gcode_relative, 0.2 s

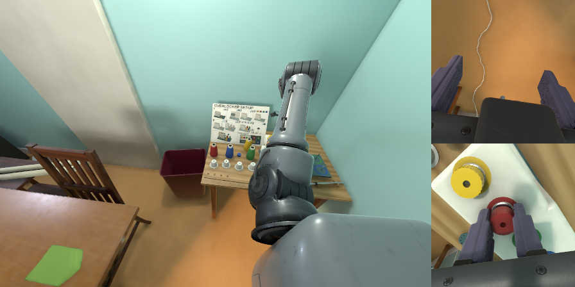R -191 -785 201, 0 0 -100, -51 -86 0, 27. L 463 -7 9, 0 0 -100, 0 -100 0, 94. Base. Head -86 44. Camera 166 -82 799, 5 -72 -69, -100 -7 0

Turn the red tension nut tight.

T1 G91 G1 X-0.4 Y0.0 Z0.0 A0.0 B-0.1 C-23.9 S0.0
